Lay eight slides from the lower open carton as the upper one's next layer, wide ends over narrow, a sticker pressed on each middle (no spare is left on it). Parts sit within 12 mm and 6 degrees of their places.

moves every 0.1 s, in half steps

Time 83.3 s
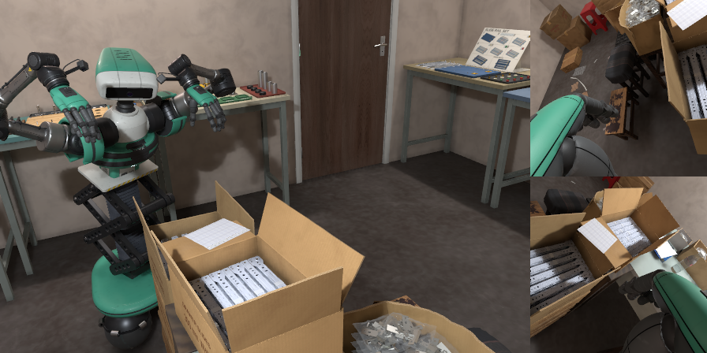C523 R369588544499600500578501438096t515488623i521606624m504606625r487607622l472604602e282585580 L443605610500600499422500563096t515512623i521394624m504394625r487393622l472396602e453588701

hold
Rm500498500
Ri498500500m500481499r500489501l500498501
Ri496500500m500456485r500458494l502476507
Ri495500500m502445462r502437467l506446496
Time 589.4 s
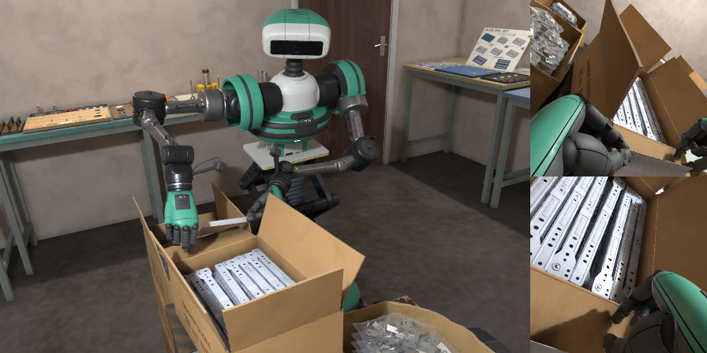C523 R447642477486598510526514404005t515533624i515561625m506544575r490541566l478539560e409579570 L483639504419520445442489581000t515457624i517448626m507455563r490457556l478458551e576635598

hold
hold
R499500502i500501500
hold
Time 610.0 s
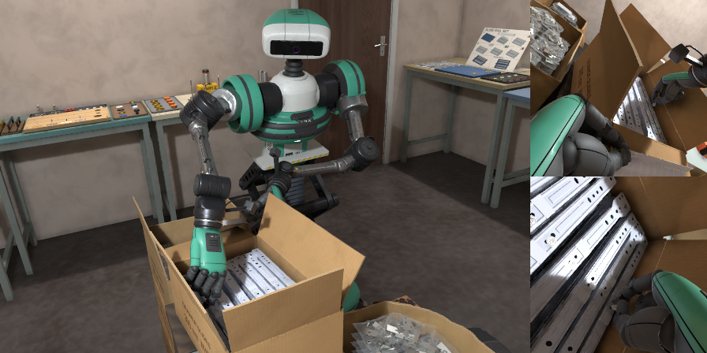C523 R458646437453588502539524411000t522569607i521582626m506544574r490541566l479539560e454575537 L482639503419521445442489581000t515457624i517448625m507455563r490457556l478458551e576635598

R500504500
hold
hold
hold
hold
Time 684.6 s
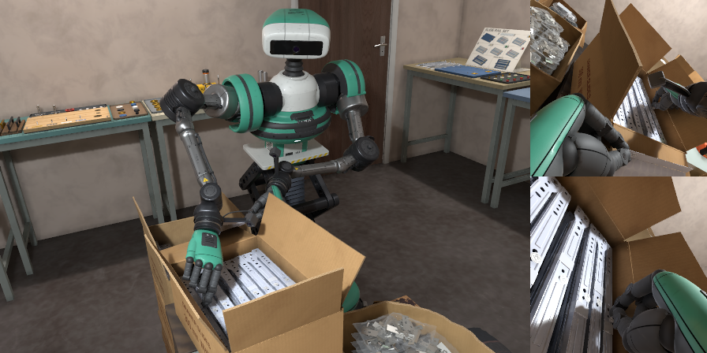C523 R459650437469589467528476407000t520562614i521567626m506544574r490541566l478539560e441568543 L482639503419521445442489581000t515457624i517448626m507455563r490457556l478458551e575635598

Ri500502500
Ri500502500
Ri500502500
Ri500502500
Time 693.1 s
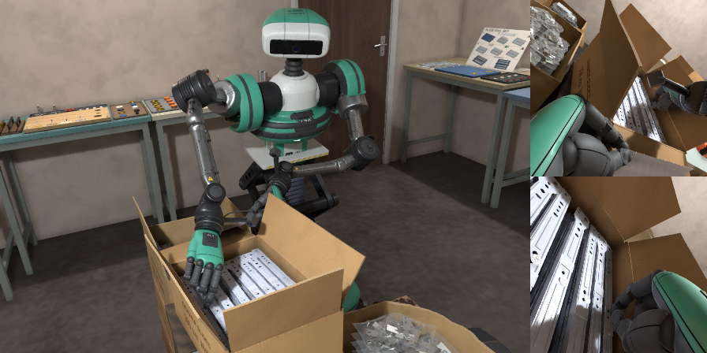C523 R459650437469589467528476407000t519559615i521569627m506544574r490541566l478539560e450562542 L482639503419521445442489581000t515457624i517448626m507455563r490457556l478458551e575635598

Ri500495499
Ri500495499
Rt499500501i499495499
hold
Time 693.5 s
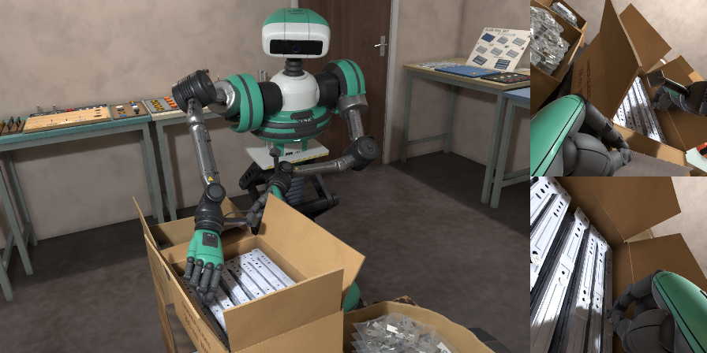C523 R459650437469589467528476407000t519559616i521565626m506544574r490541566l478539560e450562542 L482639503419521445442489581000t515457624i517448626m507455563r490457556l478458551e575635598

Ri499495499
hold
Ri499495499
Rt501500500i500495499
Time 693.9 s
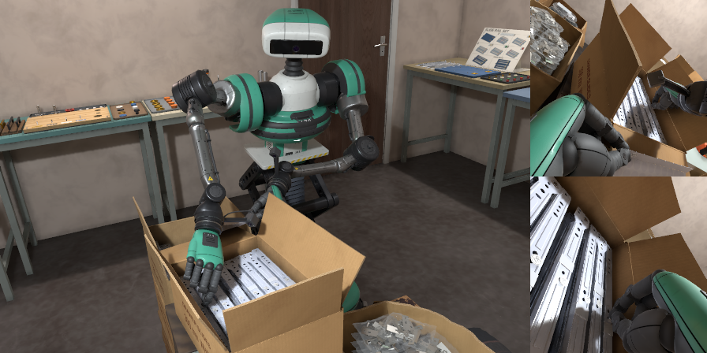C523 R459650437469589467528476407000t518558617i520564626m506544574r490541566l478539560e450562542 L482639503419521445442489581000t515457624i517448626m507455563r490457556l478458551e575635598

hold
hold
Rt502506496i500502500
Rt502509494i499502500
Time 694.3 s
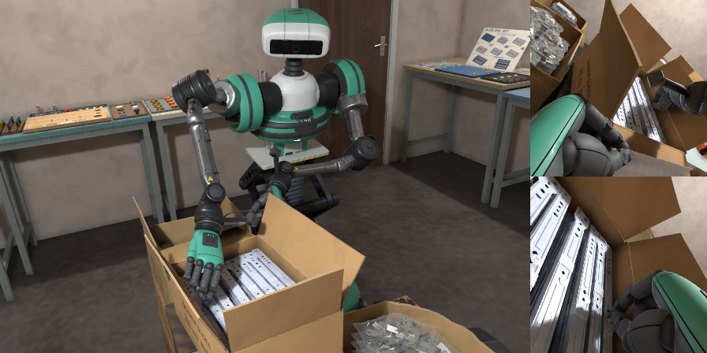C523 R459650437469589467528476407000t519559616i521565626m506544574r490541566l478539560e450562542 L482639503419521445442489581000t515457624i517448626m507455563r490457556l478458551e575635598

Rt502510493i499502500
Rt502510493i499502500
Rt501505496i500502500
Rt500502499i500502500
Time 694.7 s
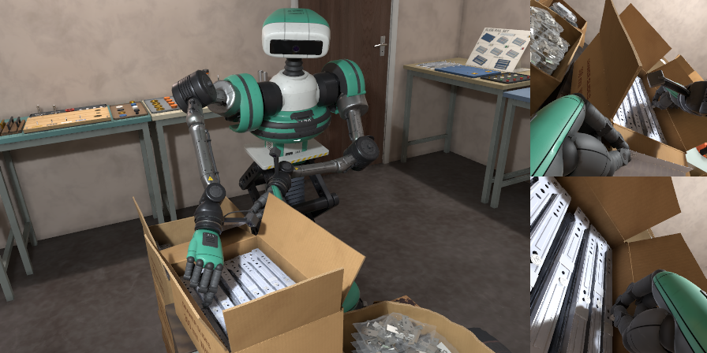C523 R459650437469589467528476407000t520564613i520571627m506544574r490541566l478539560e450562542 L482639503419521445442489581000t515457624i517448626m507455563r490457556l478458551e575635598

Rt500499500i501502500
Ri501502500
hold
Ri500502500
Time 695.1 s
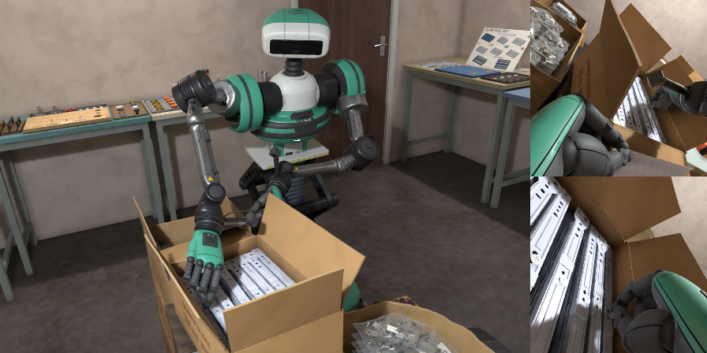C523 R459650437469589467528476407000t520563613i521573627m506544574r490541566l478539560e450562542 L482639503419521445442489581000t515457624i517448626m507455563r490457556l478458551e575635598

Rt500501500i500501500
hold
Ri500499499
hold
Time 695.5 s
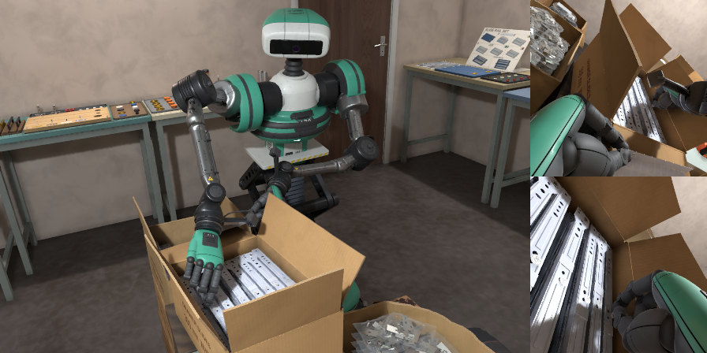C523 R459650437469589467528476407000t520563613i521573626m506544574r490541566l478539560e450562542 L482639503419521445442489581000t515457624i517448626m507455563r490457556l478458551e575635598

hold
Ri500498500
Ri500497500
R500502500i500496499
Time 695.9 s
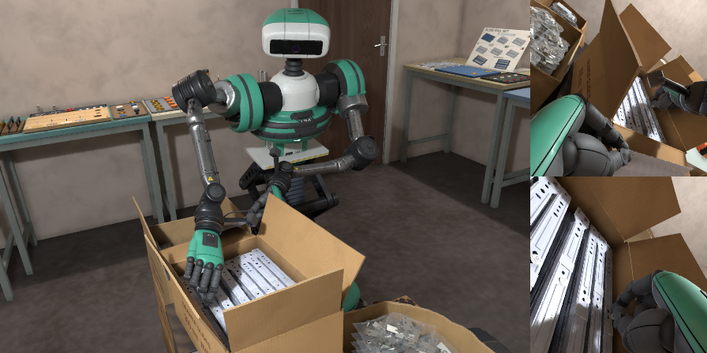C523 R459650437469589467528476407000t520563613i521571626m506544574r490541566l478539560e450562542 L482639503419521445442489581000t515457624i517448626m507455563r490457556l478458551e575635598

R500504500i500498500e486510503
R499508502496500499500i500500499e473518504
R499510502493500497500i500501500e466524504
R501506498486500497500
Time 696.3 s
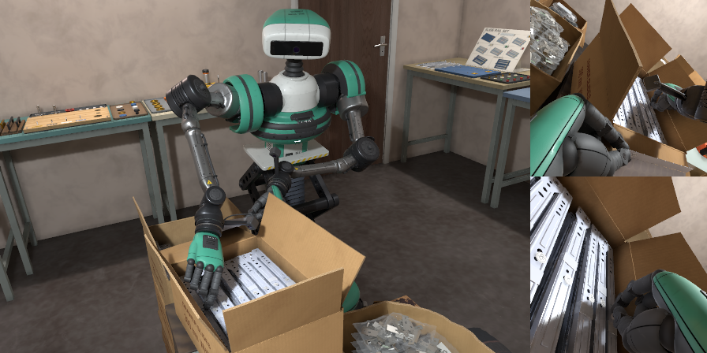C523 R460651437470588464528472408000t520563613i521572625m506544574r490541566l478539560e446565542 L482639503419521445442489581000t515457624i517448626m507455563r490457556l478458551e576635598

R499508497483500495500
R499508497481500494500
R500508496479500494500 Lt504475488i505526486
R500508496477500493500i500499500
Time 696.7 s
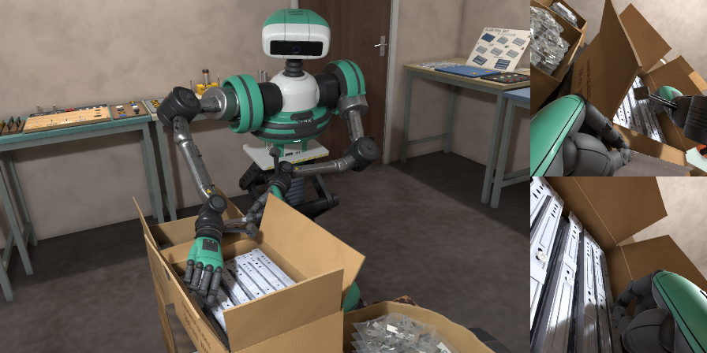C523 R460653436473583452526458413000t520563613i521572625m506544574r490541566l478539560e437573544 L482639503419521445442489581000t515457624i517448625m507455563r490457556l478458551e576635598

R500508496477500493500
R500508496479500494500
R501506496481500494500
R503504497485500494500i500498500e501516496
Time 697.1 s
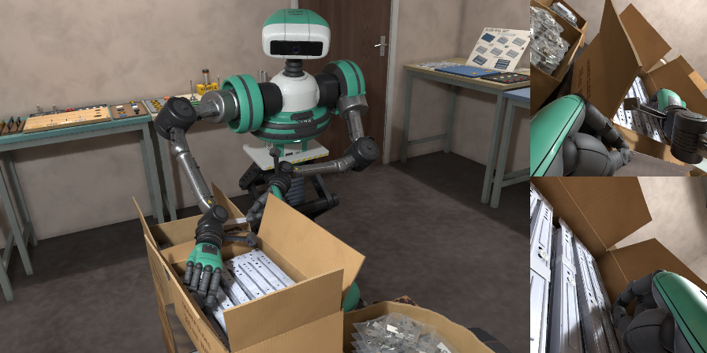C523 R460654434477576440524444420000t520563613i521572626m506544574r490541566l478539560e434581544 L482639503419521445442489581000t515457624i517448625m507455563r490457556l478458551e576635598

R503504497489498496500
R503502497t499499501e509500495
R501502498498500499500t499500500
Ri499499499
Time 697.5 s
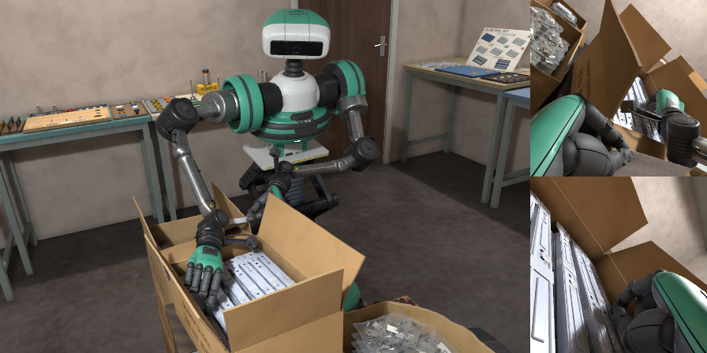C523 R461654434478574437523441423000t520563614i521571626m506544574r490541566l478539560e435581543 L482639503419520445442489581000t515457624i517448625m507455563r490457556l478458551e576635598

hold
hold
Rt498492505
Rt498489506
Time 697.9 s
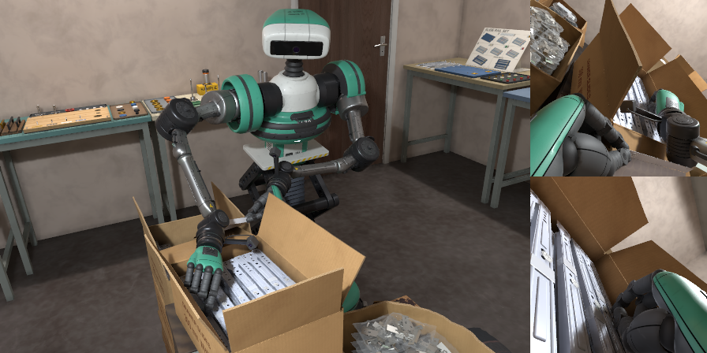C523 R461654434478574437523441423000t519561615i520572625m506544574r490541566l478539560e435581543 L482639503419521445442489581000t515457624i517448625m507455563r490457556l478458551e576635598

Ri501500501
Rt499489506
Rt500490505
hold
hold
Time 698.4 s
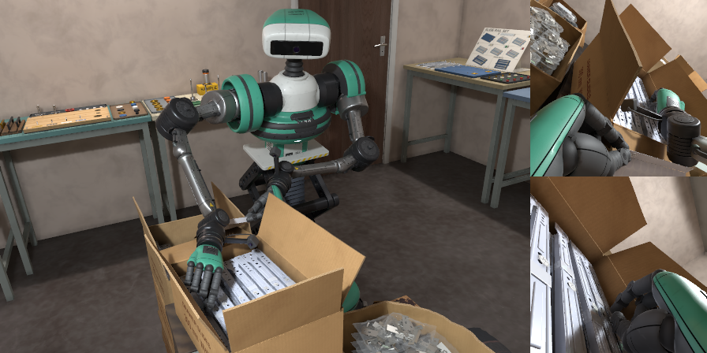C523 R461654433478574437523441423000t519558617i521572626m506544574r490541566l478539560e435581543 L483639503419520445442489581000t515457624i517448625m507455563r490457556l478458551e576635598

Rt501493503
Rt501494503
Rt501495502
Rt501496502
Rt501497501
Rt503506496
Rt503508494
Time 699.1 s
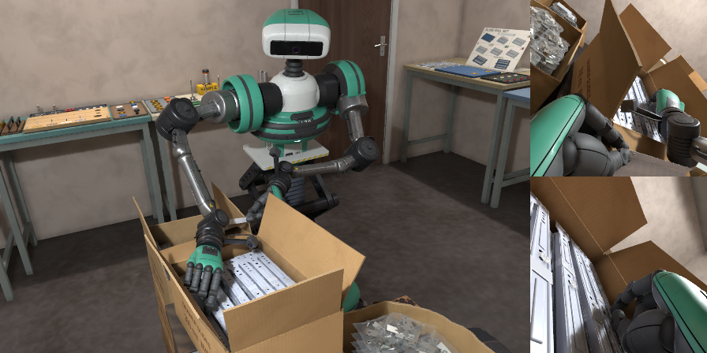C523 R461654434478574437523441423000t521561614i521572626m506544574r490541566l478539560e435581543 L482639503419521445442489581000t515457624i517448625m507455563r490457556l478458551e576635598

hold
hold
hold
Rt500502499
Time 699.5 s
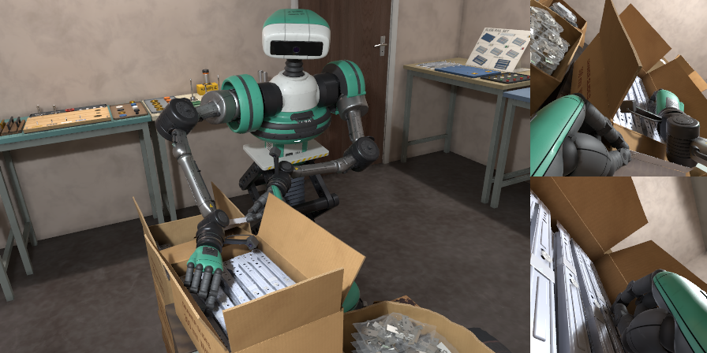C523 R461654434478574437523441423000t522565611i521572626m506544574r490541566l478539560e435581543 L482639503419520445442489581000t515457624i517448625m507455563r490457556l478458551e576635598

hold
hold
hold
hold
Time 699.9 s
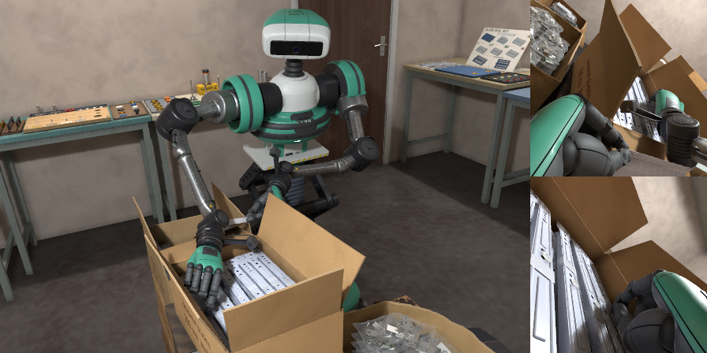C523 R461654434478574437523441423000t522565611i521573626m506544574r490541566l478539560e435581543 L482639503419521445442489581000t515457624i517448625m507455563r490457556l478458551e576635598

R500488500507500503500
R500476500514500503500
R500470500519500506500
R500474500523500507500
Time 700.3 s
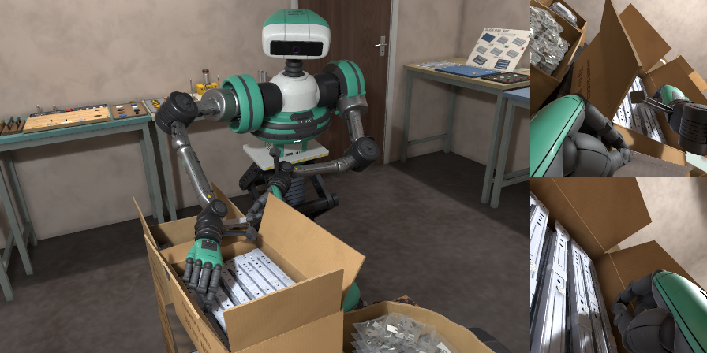C523 R461650434476580445525451417000t522565611i521573626m506544574r490541566l478539560e435577544 L482639503419520445442489581000t515457624i517448625m507455563r490457556l478458551e576635598

R502474501523500507500
R502476501521500506500
R501484498513500505500
R500492500506500502500
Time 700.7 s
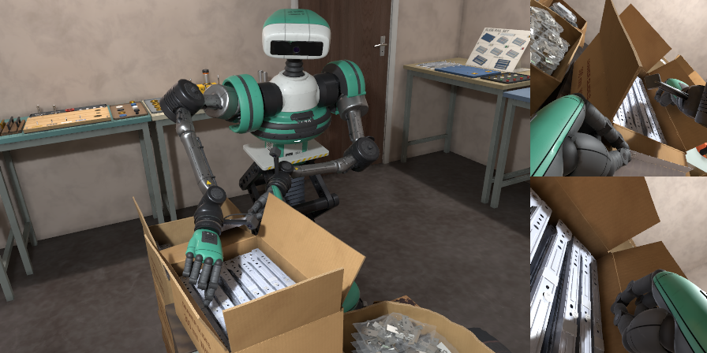C523 R460647434472585455527462411000t522565611i521573626m506544574r490541566l478539560e440569543 L483639503419520445442489581000t515457624i517448625m507455563r490457556l478458551e576635598

hold
R500500500
hold
Rt497492504i499502499
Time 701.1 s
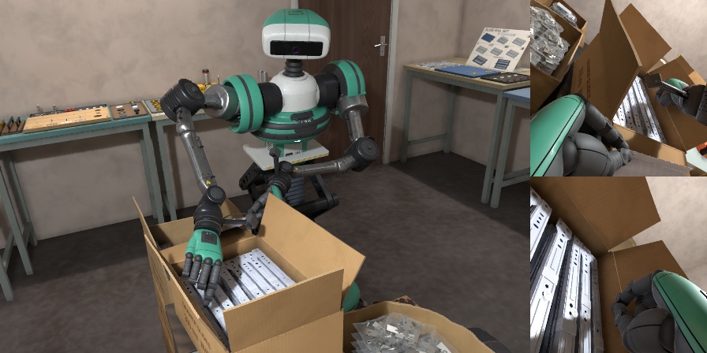C523 R460647434473585456527462411000t522565611i521573626m506544574r490541566l478539560e441568543 L482639503419521445442489581000t515457624i517448625m507455563r490457556l478458551e576635598

Rt497492505i499503500
Ri499504500
Rt498496502i500505500
Rt499497502
